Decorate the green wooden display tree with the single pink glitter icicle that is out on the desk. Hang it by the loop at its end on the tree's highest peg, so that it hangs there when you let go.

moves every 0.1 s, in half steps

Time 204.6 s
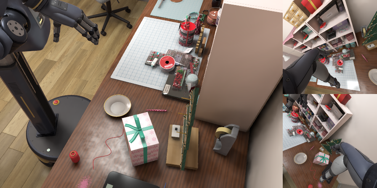C552 R451620400500600500600500508096t515488623i521606624m504606625r487607622l472604602e375610351 L487627469500600500400500492096t515512623i521394624m504394625r487393622l472396602e444596544

hold
Rm500498500
Ri498500500m500481499r500489501l500498501
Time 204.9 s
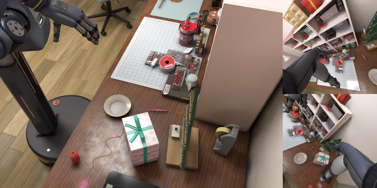C552 R451620400500600500600500508096t515488623i521606624m504605625r487607622l472604602e375610351 L487627469500600500400500492096t515512623i521394624m504394625r487393622l472396602e444596544

Ri496500500m500456485r500458494l502476507
Ri495500500m502444462r502436467l506446496
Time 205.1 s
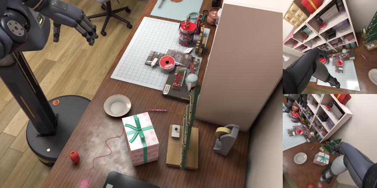C552 R451620400500600500600500508087t515488623i518605624m504574619r487580621l473591608e375610351 L487627469500600500400500492096t515512623i521394624m504394625r487393622l472396602e444596544

Ri496500500m502457456r503447447l507438468
Rm502480467r502475452l504460454
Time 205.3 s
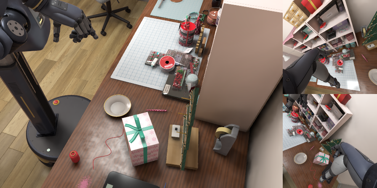C552 R451620400500600500600500508072t515488623i516605624m506546586r490540582l478542588e375610351 L487627469500600500400500492096t515512623i521394624m504394625r487393622l472396602e444596544

hold
Rm500498493l501500485
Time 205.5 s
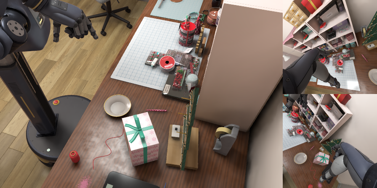C552 R451620400500600500600500508071t515488623i515605624m506543578r490540568l478539564e375610351 L487627469500600500400500492096t515512623i521394624m504394625r487393622l472396602e444596544

Rt500501500i500497501m500500495r500500497l501500494
R504512499500504500500t500509501i500486501l501500496
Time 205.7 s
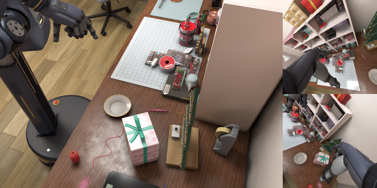C552 R452620400500600500600500507070t515489623i515604624m506543575r490540566l479539562e375610351 L487627469500600500400500492096t515512623i521394624m504394625r487393622l472396602e444596544

R512532496500510500500t500512501i500484499
R520558489502518499500t500514500i500486496 L500500500
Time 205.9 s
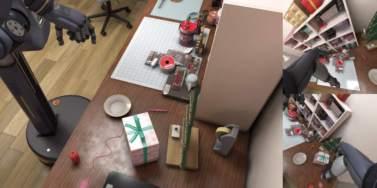C552 R453625399500600500600500503054t515497624i516590624m506543574r490540566l479539560e375612350 L487627470500600500400500492096t515512623i521394624m504394625r487393622l472396602e444596544

R529582485502524499500t500512494i500488485
R533596484502528499500t500513487i501488484
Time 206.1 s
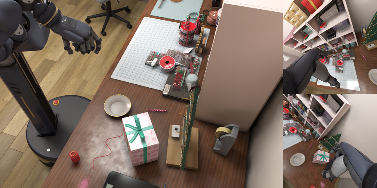C552 R457635398500600501600500493042t515506622i516582616m506543574r490540566l479539560e378617348 L487627469500600500400500492096t515512623i521394624m504394625r487393622l472396602e444596544

R535600483502530499500t501512484i501490488
R533600484500530497500t501511487i501490495e504514499
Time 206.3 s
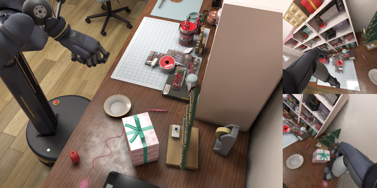C552 R461646396501600502598499481031t516514611i516576608m506543574r490540566l479539560e379623347 L488627469500600500400500492096t515512623i521394624m504394625r487393622l472396602e444596544

R533600484499532498500t501513493i501490499e504500499
R533600484502532499500i501495500e520508499
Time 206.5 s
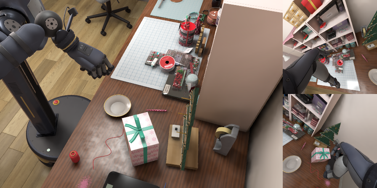C552 R464657394502600502595499470021t517521607i517569608m506543574r490540566l479539560e380623347 L487627470500600500400500492096t515512623i521394624m504394625r487393622l472396602e444596544

R537600486502532499500t501510499i501495500e539528494
R544596491500532497500t500501500i500498499e568576492
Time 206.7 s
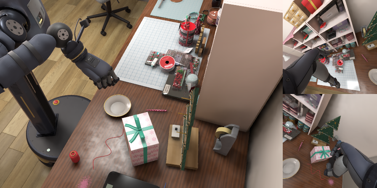C552 R468668393502600502591499458014t517526606i518568608m506543574r490540566l479539560e384626346 L487627470500600500400500492096t515512623i521394624m504394625r487393622l472396602e444596544

R551592500500534497500t500505498i501490496m500500498r500501498l500500498e595632501
R561582515502536499500t500499500i500498500m500500501r500500501l501500500e614662522
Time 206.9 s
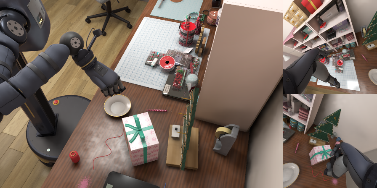C552 R474677393503600503585499447011t517527606i518563606m506543573r490540565l479539559e394639346 L487627469500600500400500492096t515512623i521394624m504394625r487393622l472396602e444597544

R568572531502538499500t501502500m500500501r500500501e625658551
R575562543502538499500t500502499i500498500m500500501r500500501
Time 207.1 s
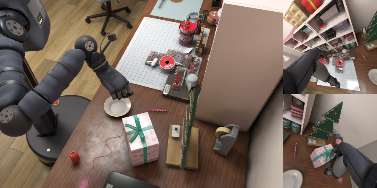C552 R482685397504600504577499436011t517527606i518565607m506543574r490540566l479539560e406656351 L488627469500600500400500492096t515512623i521394624m504394625r487393622l472396602e444596544

R578556550500538500500t501511496i502489495m500500497r500500497l500500498
R579552555499538498500t500501500i500498500m500501500r501500500l499500500
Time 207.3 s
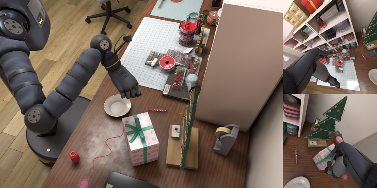C552 R491691403505600503567499425003t518533604i519558605m506543572r490540564l479539559e419668360 L488627469500600500400500492096t515512623i521394624m504394625r487393622l472396602e444596544

R578552553500538497500i499504502m500500501r500500501
R578554550502538499500t500495503l500500501e581526579
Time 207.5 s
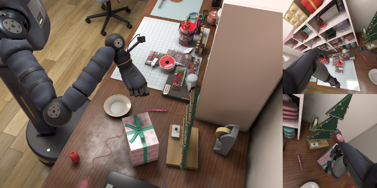C552 R499697408506600503555500417007t518530605i518562607m506543574r490540566l478539559e429675370 L488627470500600500400500492096t515512623i521394624m504394625r487393622l472396602e444596544

R578554550502538499500m500500501e575506576
R577554549500538497500e569508583
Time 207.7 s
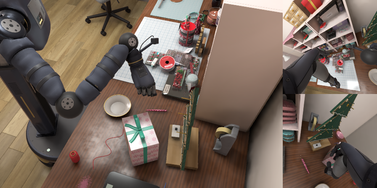C552 R508703414507600503542500409010t518529606i518565608m506543574r490540566l478539559e437675378 L488627469500600500400500492096t515512623i521394624m504394625r487393622l472396602e444597544

R574558548500536497500e558516592
R565568543502536499500e547520591
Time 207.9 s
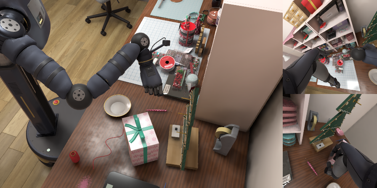C552 R516709419507600502530499405010t518529607i517565608m506543574r490540566l478539559e444677388 L488627469500600500400500492096t515512623i521394624m504394625r487393622l472396602e444596544

R551580531502538499500e532522585
R533592519500538497500e519526575
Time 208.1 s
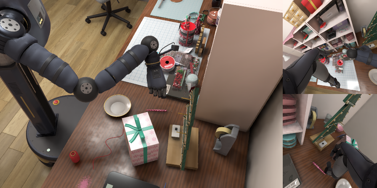C552 R521718422508600501515500401010t518529607i517565608m506543574r490540566l478539559e448679398 L488627470500600500400500492096t515512623i521394624m504394625r487393622l472396602e444597544

R517600512502534499500e507528563
R505592503502528499500e501526550
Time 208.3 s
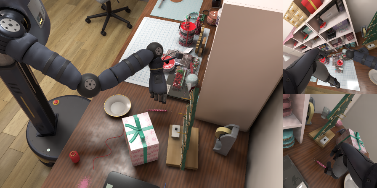C552 R523730423508600500503500400010t518529607i517565608m506543574r490540566l478539559e449682405 L488627469500600500400500492096t515512623i521394624m504394625r487393622l472396602e444596544

R500570500502522499500e500518536
R497546500502514499500
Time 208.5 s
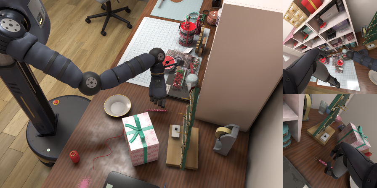C552 R523735423508600500497500400010t518529607i517565608m506543574r490540566l478539559e449684409 L488627469500600500400500492096t515512623i521394624m504394625r487393622l472396602e444596544

hold
hold
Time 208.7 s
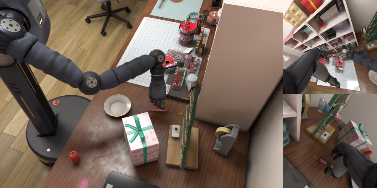C552 R522738423509600500495500400010t518529607i517565608m506543574r490540566l478539559e449685411 L488627469500600500400500492096t515512623i521394624m504394625r487393622l472396602e444597544

hold
R500500500
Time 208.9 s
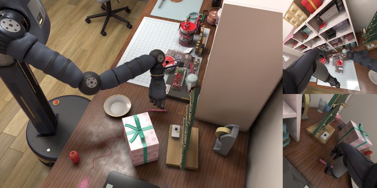C552 R522737423509600500495500400010t518529607i517565608m506543574r490540566l478539559e449685410 L487627469500600500400500492096t515512623i521394624m504394625r487393622l472396602e444597544

R502510499
R503526498
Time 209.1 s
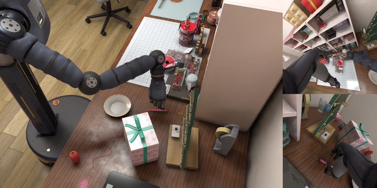C552 R523739423509600500495500400010t518529607i517565608m506543574r490540566l478539559e449685411 L487627469500600500400500492096t515512623i521394624m504394625r487393622l472396602e444597544

R502542496
R500558497
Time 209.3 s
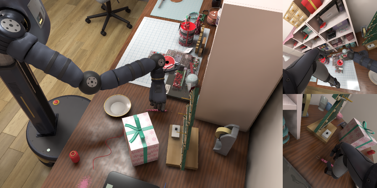C552 R523744422509600500495500400010t518529607i517565608m506543574r490540566l478539559e448686412 L487627469500600500400500492096t515512623i521394624m504394625r487393622l472396602e444597544

R500558497
R500546497
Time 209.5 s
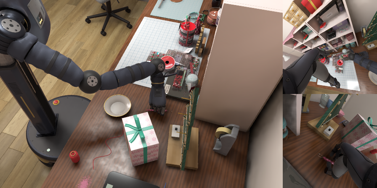C552 R523751422509600500495500400010t518529607i517565608m506543574r490540566l478539559e448687415 L488627469500600500400500492096t515512623i521394624m504394625r487393622l472396602e444597544

R500532500
R500524500
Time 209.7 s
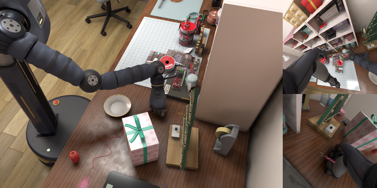C552 R523754422509600500495500400010t518529606i518565607m506543574r490540566l478539559e448688416 L487627470500600500400500492096t515512623i521394624m504394625r487393622l472396602e444597544

R500514500
hold
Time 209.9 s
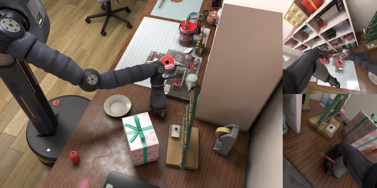C552 R523754422509600500495500400010t517529606i518565607m506543574r490540566l478539559e448688417 L487627470500600500400500492096t515512623i521394624m504394625r487393622l472396602e444596544

hold
hold
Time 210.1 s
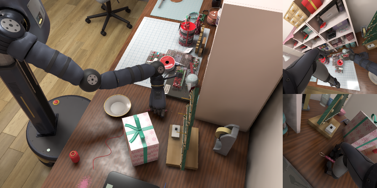C552 R523754422509600500495500400010t517529606i518565607m506543574r490540566l478539559e448688417 L487627470500600500400500492096t515512623i521394624m504394625r487393622l472396602e444596544

hold
R498508501t500504501i500496501
R500504500
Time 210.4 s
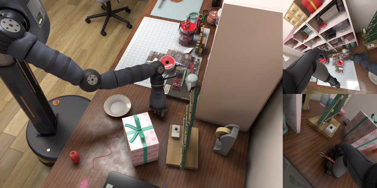C552 R523754422509600500495500400009t517529606i518565607m506543574r490540566l478539559e448688417 L487627470500600500400500492096t515512623i521394624m504394625r487393622l472396602e444597544

hold
Rt500503500i500495500
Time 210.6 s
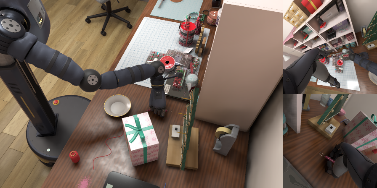C552 R523754422509600500495500400005t517532606i518562608m506543574r490540566l478539559e448688417 L487627470500600500400500492096t515512623i521394624m504394625r487393622l472396602e444597544

hold
Rt500499500i500495500
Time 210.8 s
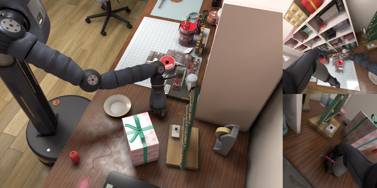C552 R523754422509600500495500400002t517534606i518559607m506543574r490540566l478539559e448688417 L487627470500600500400500492096t515512623i521394624m504394625r487393622l472396602e444597544

Rt500496500i500496500
Ri500496500
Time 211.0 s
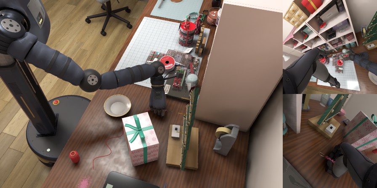C552 R523754422509600500495500400003t517533606i518557607m506543574r490540566l478539559e448688417 L487627469500600500400500492096t515512623i521394624m504394625r487393622l472396602e444597544

Ri500496501
Ri500496501
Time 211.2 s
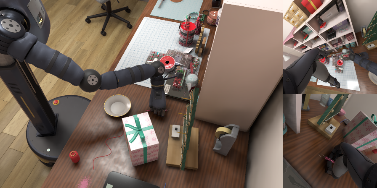C552 R523754422509600500495500400004t517531606i519555607m506543574r490540566l478539559e448688417 L487627469500600500400500492096t515512623i521394624m504394625r487393622l472396602e444597544

Ri500496501
Rt500501500i500499500
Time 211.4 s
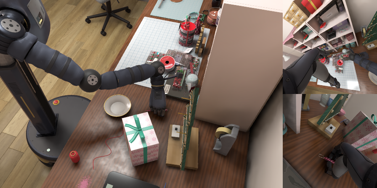C552 R523754422509600500495500400004t517530606i519554608m506543574r490540566l478539559e448688417 L487627469500600500400500492096t515512623i521394624m504394625r487393622l472396602e444597544

Rt501504499i501498499m500500498r500500498l501500499
Rt501506498i501497498m500500497r500500497l501500497
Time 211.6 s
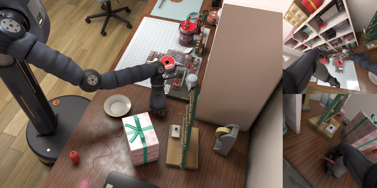C552 R523754422509600500495500400002t517531606i519554607m506543574r490540566l479539559e448688417 L487627469500600500400500492096t515512623i521394624m504394625r487393622l472396602e444597544

Rm500500497
R498504501i500496499m500500497r500500497
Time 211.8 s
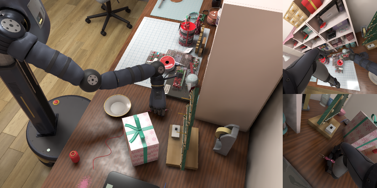C552 R523754422509600500495500400000t518534606i519554607m506543572r490540564l479539557e448688417 L487627470500600500400500492096t515512623i521394624m504394625r487393622l472396602e444597544

Ri500495498m500500497r500500497l501500497
R498500501m500500497
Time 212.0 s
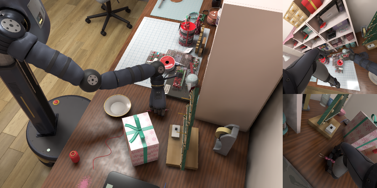C552 R523754422509600500495500400000t518534606i519554607m506544570r490540562l479539556e448688417 L487627470500600500400500492096t515512623i521394624m504394625r487393622l472396602e444597544

R497482500500502500500m500500497r500500497
R496458501499502496500m500500497r500500497l500500498
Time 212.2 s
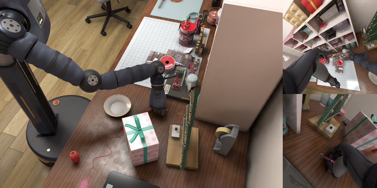C552 R523752422509600500494500400000t518534606i519554608m506544568r490540561l479539555e448688416 L488627470500600500400500492096t515512623i521394624m504394625r487393622l472396602e444597544

R494430502499502486500e490498452
R490416500497502474500m500500497r500501497l500501498e483500440
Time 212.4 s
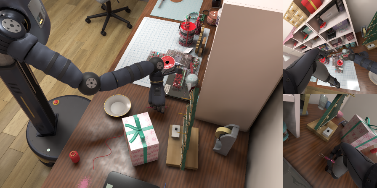C552 R523745422514599499494500400000t518534606i519554608m506544566r490540559l479539553e447688411 L488627470500600500400500492096t515512623i521394624m504394625r487393622l472396602e444597544

R487414500497502467500e478502441
R486416501497504464500
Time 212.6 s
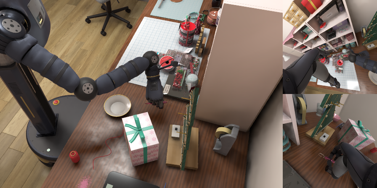C552 R522735422526596498493500400000t518534606i519554608m506544565r490540557l479540552e444688404 L487627469500600500400500492096t515512623i521394624m504394625r487393622l472396602e444596544

R486418501499504463500t499502499m500501498r499501499l500501499
R487418503499504463500
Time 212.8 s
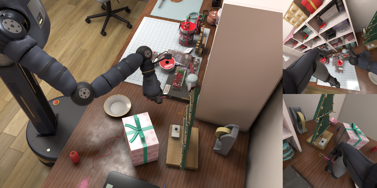C552 R521726422540592497491500400000t518534606i519554608m506544564r490541557l479540552e442689399 L487627469500600500400500492096t515512623i521394624m504394625r487393622l472396602e444597544

R488420502496504463500
R489422499496502463500r500502499l500501499e489492470
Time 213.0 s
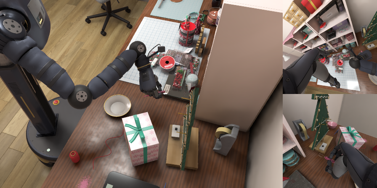C552 R520717423552585495490500400001t517534607i519554608m506545563r490541557l478541551e440689396 L487627469500600500400500492096t515512623i521394624m504394625r487393622l472396602e444597544

R490430485496502463500e486490463
R494438469497504461500e481490457
